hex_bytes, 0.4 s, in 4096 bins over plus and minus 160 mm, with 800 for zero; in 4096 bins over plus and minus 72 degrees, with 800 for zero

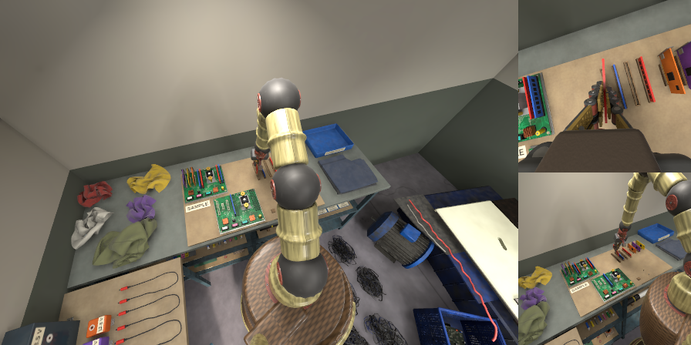R -14 918 743, -12 92 38, 99 9 10, 4. Base. Camera 1045, 0 81 59, 100 0 0

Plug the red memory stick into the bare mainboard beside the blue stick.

8227FC8237F27D0774FFF800800800
